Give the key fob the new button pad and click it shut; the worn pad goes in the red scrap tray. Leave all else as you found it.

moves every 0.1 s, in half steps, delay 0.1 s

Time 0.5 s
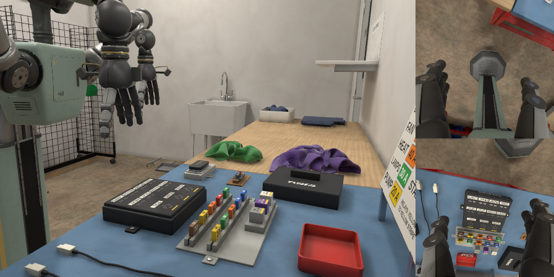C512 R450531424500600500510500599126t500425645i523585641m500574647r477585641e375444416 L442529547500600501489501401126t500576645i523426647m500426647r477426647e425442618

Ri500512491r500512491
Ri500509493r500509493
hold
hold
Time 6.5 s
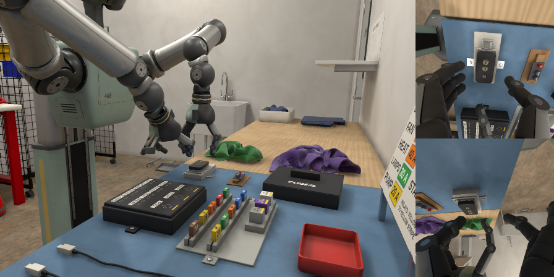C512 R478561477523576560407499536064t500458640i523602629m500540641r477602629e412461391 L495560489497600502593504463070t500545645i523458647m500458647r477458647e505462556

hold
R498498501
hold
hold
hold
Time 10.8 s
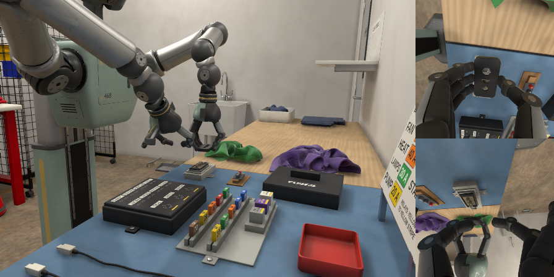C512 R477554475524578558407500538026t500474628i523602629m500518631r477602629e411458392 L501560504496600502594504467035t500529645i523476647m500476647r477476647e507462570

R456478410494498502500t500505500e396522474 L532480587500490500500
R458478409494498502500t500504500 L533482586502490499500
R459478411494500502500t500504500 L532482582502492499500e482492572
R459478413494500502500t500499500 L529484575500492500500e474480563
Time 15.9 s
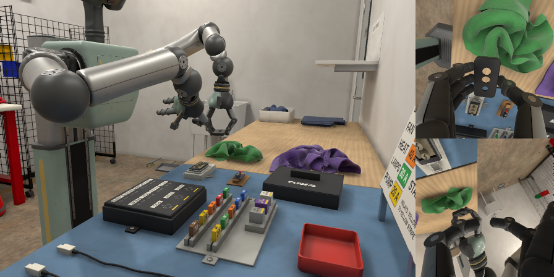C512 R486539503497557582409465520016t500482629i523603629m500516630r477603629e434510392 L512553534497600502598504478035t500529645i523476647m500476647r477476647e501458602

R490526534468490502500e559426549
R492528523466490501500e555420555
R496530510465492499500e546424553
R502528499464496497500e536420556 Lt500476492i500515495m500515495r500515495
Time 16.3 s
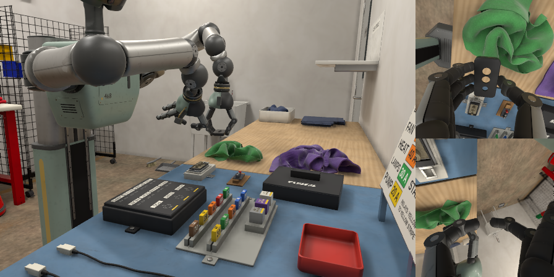C512 R485546511488574566408467520016t500482629i523603629m500516630r477603629e448493403 L512553534496600502598504478035t500529645i523476647m500476647r477476647e501458602

R504528490464498497500e527420556
R506524484464500496500e523426555
R510522476465500495500e517430556
R514518470467502494500e511436552
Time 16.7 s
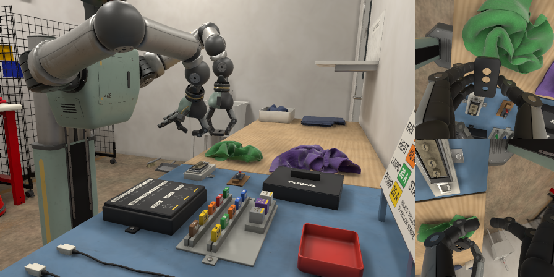C512 R486552509488589543407475526016t500482629i523603629m500516630r477603629e455476415 L512553534496600502598504478035t500529645i523476646m500476646r477476647e501458602

R514514466469504493500e505440550
R516510465471504493500e503446549
R516504465475504491500e501456543
R514502466477504492500e499462539
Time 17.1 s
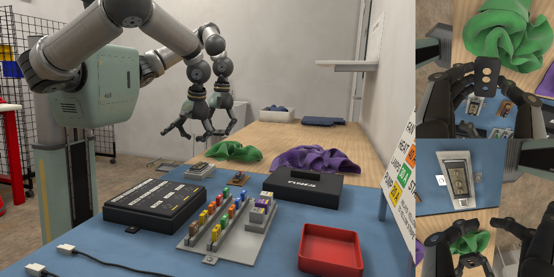C512 R490556502492597521406486532016t500482629i523603629m500516630r477603629e456463425 L512553534496600502598504478035t500529645i523476646m500476646r477476646e501458602

R513500469480504493500e498464538
R512498471482504494500e497470534
R512496476485504495500e498478527
R508496482490502496500e498484520
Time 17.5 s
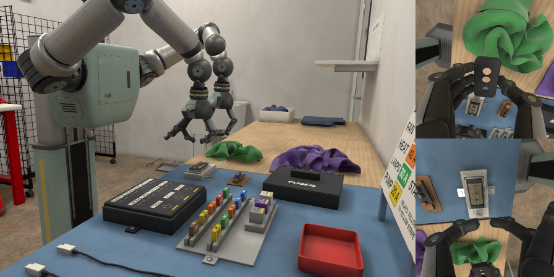C512 R493557495498600506407496536016t500482629i523603629m500516630r477603629e455455433 L512553534496600502598504478035t500529645i523476646m500476646r477476646e501458602

R504496488492502497500
R501498491
hold
hold
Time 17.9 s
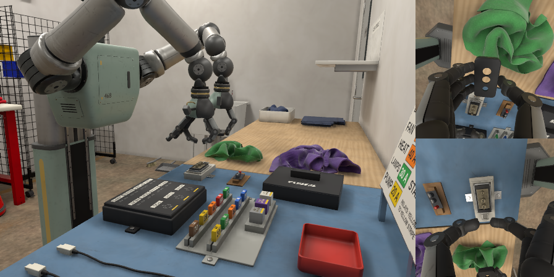C512 R495556492500600500408500538016t500482629i523603629m500516630r477603629e455452436 L512553534496600502598504478035t500529645i523476646m500476646r477476646e501458602

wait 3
R497500497
hold
hold
R497502499
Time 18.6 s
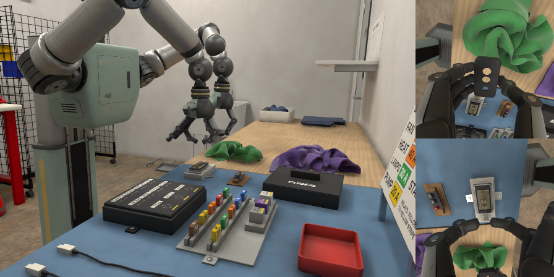C512 R495557491500600500408500538016t500482629i523603629m500516630r477603629e455452436 L512553534496600502598504478035t500529645i523476646m500476646r477476646e501458602

R497522499
R497546497
R497556497500498500500
R499552498
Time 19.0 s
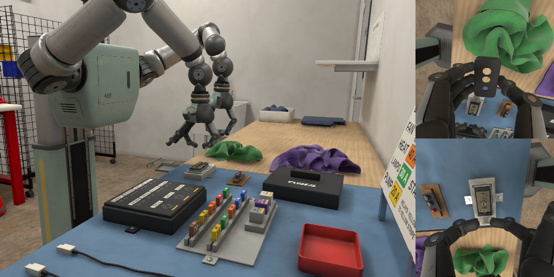C512 R495562491500600500408500538016t500482629i523603629m500516630r477603629e457456436 L512553534496600502598504478035t500529645i523476646m500476646r477476646e501458602

R497542499
R497532499
R497522497
R497516499
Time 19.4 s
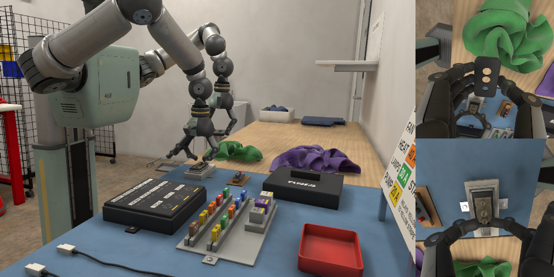C512 R495572491499600500407500537016t500482629i523603629m500516630r477603629e461462436 L512553534496600502598504478035t500529645i523476646m500476646r477476646e501458602

R497508499
hold
hold
hold
Rt500504500m500497500
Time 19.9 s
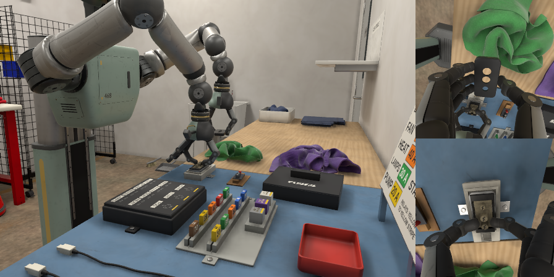C512 R495574491500600500407500537016t500482629i523603629m500516630r477603629e461463436 L512553534496600502598504478035t500529645i523476646m500476646r477476646e501458602

Rt500505500m500495500
hold
Rt500504500m500495500
Rt500503500m500495500
Rt500503500m500495500
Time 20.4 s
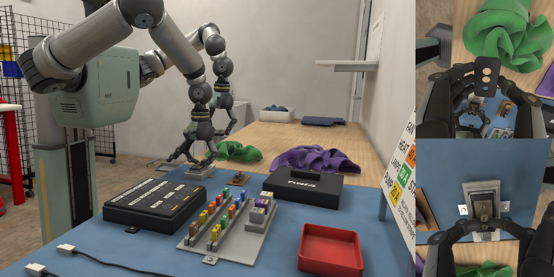C512 R495574491500600500407500537007t500487629i523603629m500511631r477603629e461463436 L512553534496600502598504478035t500529645i523476646m500476646r477476646e501458602

Rt500500499m500498498
Ri500497502m500497497r500497502
R497494499i500496504r500496504e498492505
R498482501t500503499i500495504m500496499r500496504
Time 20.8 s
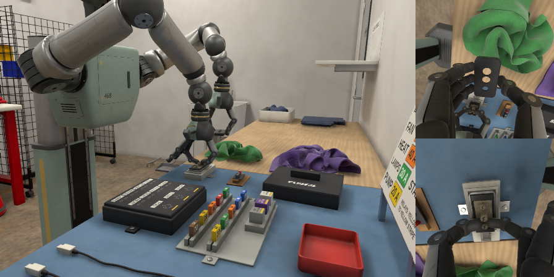C512 R495574491500600500407500537005t500487629i523601631m500510630r477601631e461463436 L512553534496600502598504478035t500529645i523476646m500476646r477476646e501458602

R498462501t500503499i500494505r500494505
R497444499r500496503
R500430494500502500500
R504422483501508497500
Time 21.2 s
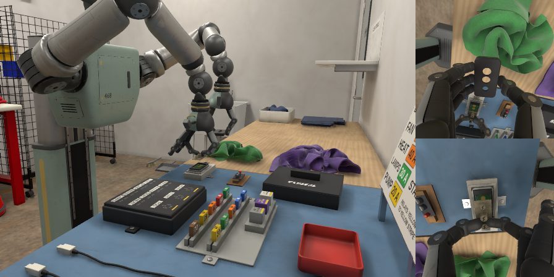C512 R495565491500600500407500537005t500487629i523595636m500510631r477593637e459458436 L512553534496600502598504478035t500529645i523476646m500476646r477476646e501458602

R516434465502516495500
R527464441504524494500
R534488425503530492500e476504452
R537498417505534491500e476508452
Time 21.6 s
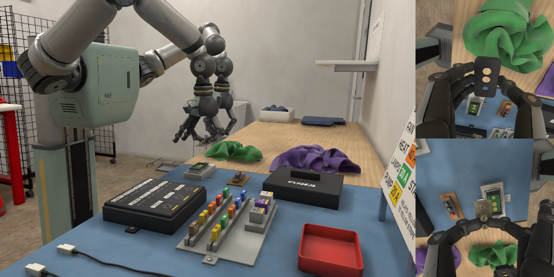C512 R500554481504600502414502550005t500487629i523594636m500510631r477591638e452453429 L512553534496600502598504478035t500529645i523476646m500476646r477476646e501458602

R537500417504534490500
R537498417504536490500
R537498417502536490500
R539500417502534490500
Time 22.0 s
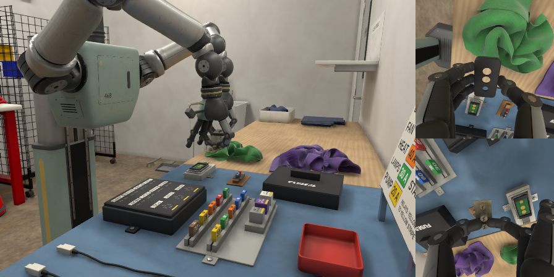C512 R509554463511599503430506571005t500487629i523594636m500510631r477591638e446455418 L512553534496600502598504478035t500529645i523476646m500476646r477476646e501458602

R538500419504532490500
R537500417504534490500
R536498420504534490500
R538496419504534490500e490514480
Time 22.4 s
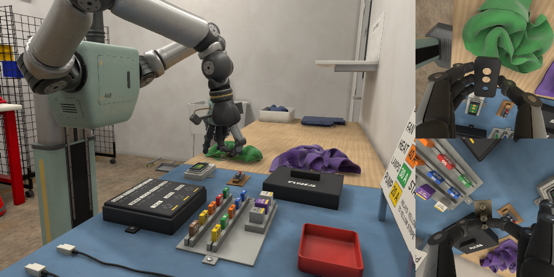C512 R518554445519598502451507587005t500487629i523594636m500510631r477591638e442459410 L512553534496600502598504478035t500529645i523476646m500476646r477476646e501458602

R539498421502534490500
R538498419502534490500
R536500420504534490500
R538498419504534490500
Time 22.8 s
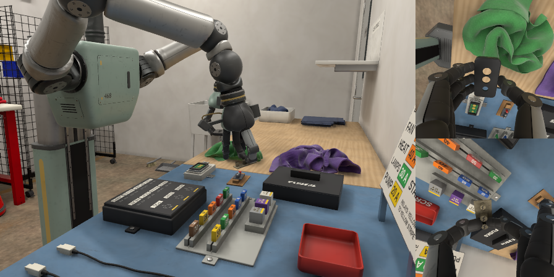C512 R527554427526597500476507597005t500487629i523594636m500510631r477591638e439462406 L512553534496600502598504478035t500529645i523476646m500476646r477476646e501458602

R539498421502532490500
R539498421502532490500
R539498421504534490500
R537498422504534490500
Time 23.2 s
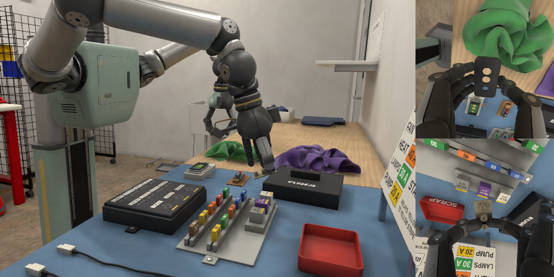C512 R536554409532595495501504600005t500487629i523594636m500510631r477591638e440467403 L512553534496600502598504478035t500529645i523476646m500476646r477476646e501458602

R537498422502534490500
R539498421502534490500
R539498421504534490500
R539498423504534490500
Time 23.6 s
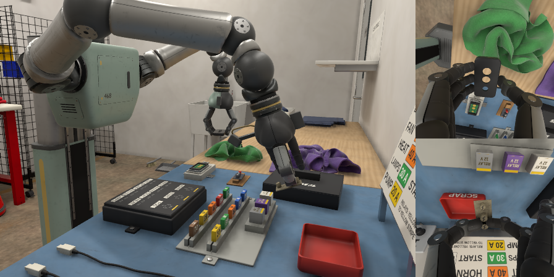C512 R545554391536593490527500596005t500487629i523594636m500510631r477591638e444473404 L512553534497600502598504478035t500529645i523476646m500476646r477476646e501458602

R534498432502530490500
R527498445501524493500
R517496463500518496500
R506496484
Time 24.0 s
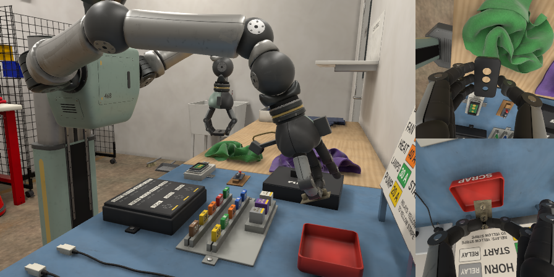C512 R552554376538591484547496588005t500487629i523594636m500510631r477591638e451479409 L512553533496600502598504478035t500529645i523476646m500476646r477476646e501458602

hold
R496498502499500498500
hold
R496498502
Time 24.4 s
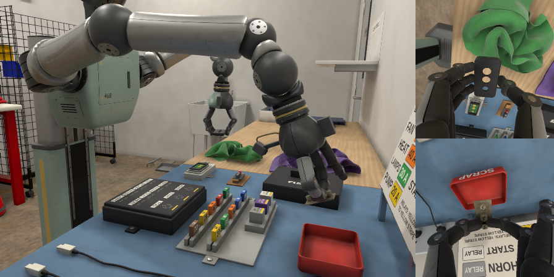C512 R553554375539591483549495587005t500487629i523594636m500510631r477591638e452480410 L512553534496600502598504478035t500529645i523476646m500476646r477476646e501458602

hold
R500512500t500502499m500496497
R508538494
R513562490
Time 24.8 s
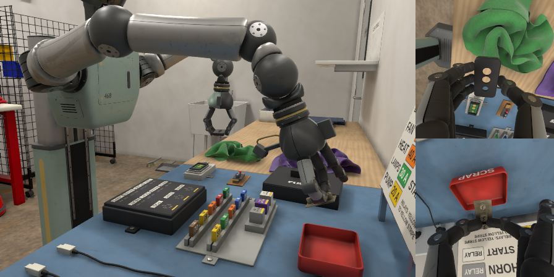C512 R553556375539590483549495587005t500487629i523594636m500510631r477591638e453481410 L512553534497600502598504478035t500529645i523476646m500476646r477476646e501458602

R512576493
R507572495
R501554497
R496538500
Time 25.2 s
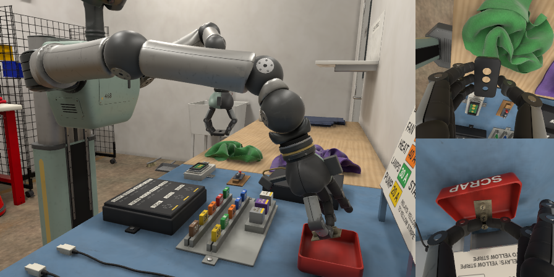C512 R556572373539591483549495587005t500487629i523594636m500510631r477591638e458492414 L512553533496600502598504478035t500529645i523476646m500476646r477476646e501458602

R494528502
R494518502
R497506503
hold
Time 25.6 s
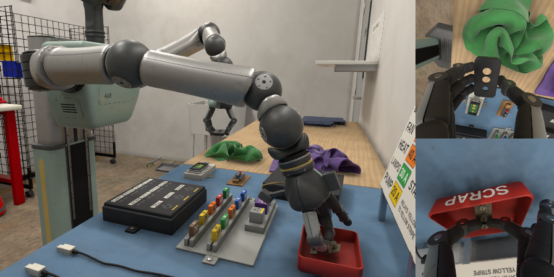C512 R556578373539590483549496587005t500487629i523594636m500510631r477591638e459496414 L512553534497600502598504478035t500529645i523476646m500476646r477476646e501458602

hold
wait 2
R494498502
hold
R495498504
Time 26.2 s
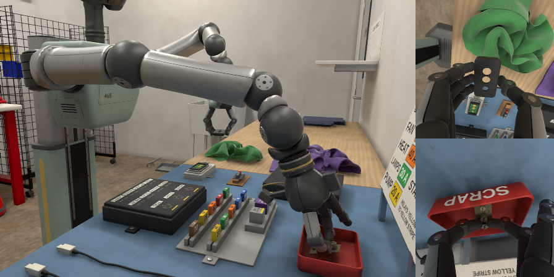C512 R556578373539591483548496587005t500487629i523594636m500510631r477591638e459496414 L512553534496600502598504478035t500529645i523476646m500476646r477476646e501458602

R495498504
hold
hold
Rt500501500m500498499r500502498
Rt500501500m500499500r500501500
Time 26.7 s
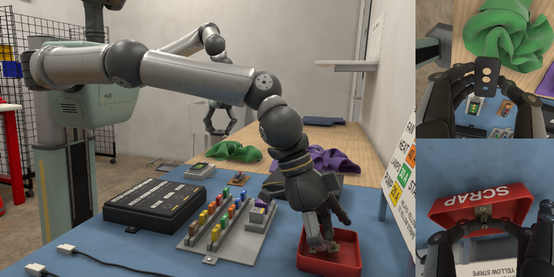C512 R556578373539591483549496587005t500487629i523594636m500510631r477591638e458496414 L512553534496600502598504478035t500529645i523476646m500476646r477476646e501458602

Rt500499500m500501500
hold
Rt500498500m500502500r500501500
Rt500498500
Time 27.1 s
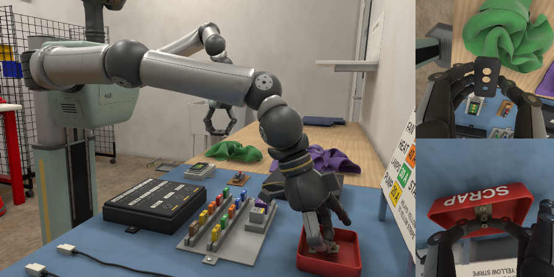C512 R556578373539591483549495587007t500486629i523594636m500511631r477591638e458496414 L512553534496600502598504478035t500529645i523476646m500476646r477476646e501458602

Rt500495500i500503498m500505500r500504497
Rt500497500i500506495r500506495
Ri500506495r500505496
Ri500504496
